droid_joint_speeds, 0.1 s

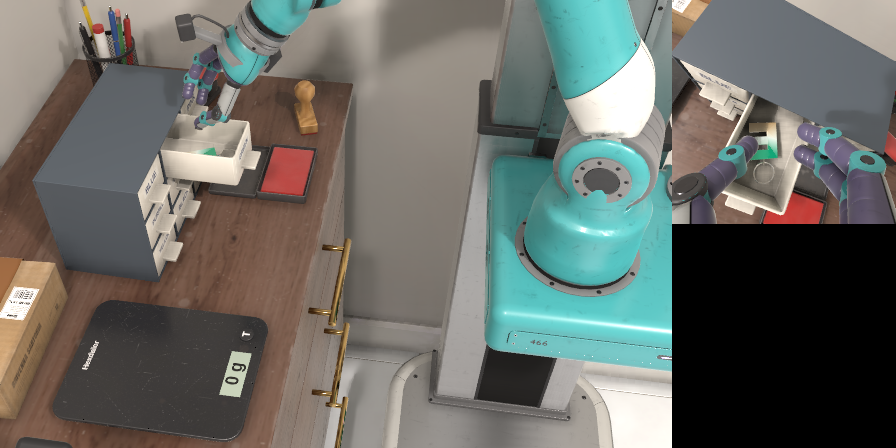R joints 103 18 111 32 21 11, -11 -476 202, 4 -61 -79, -89 -38 25, 27, tips 0 -27 122, 10 17 123, -10 14 123. Torso joints 535. Camera 734 -193 792, -69 -10 -72, -15 99 0

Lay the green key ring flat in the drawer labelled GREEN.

[0.01, -0.01, 0.03, 0.04, -0.01, -0.04, 0.74, 0.000, 0.000, 0.000, 0.000, 0.000, 0.000, 0.000, 0.000, 0.000, 0.000]
